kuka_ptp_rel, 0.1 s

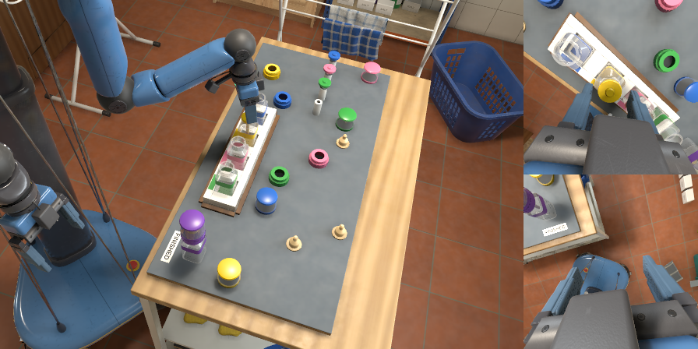R joints -29 -5 138 0 -114 0, 375 -55 1081, 28 16 -95, 48 -88 0, 94. L joints 63 -4 123 -1 -110 3, 237 522 1003, 6 14 -99, 91 -41 0, 54. Torso joints 802. Base. Camera 946 -81 1950, -44 42 -80, 62 78 7

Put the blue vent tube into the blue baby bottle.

L: PTP_REL {A1 0.00, A2 0.48, A3 0.69, A4 -0.01, A5 -1.18, A6 -0.01}
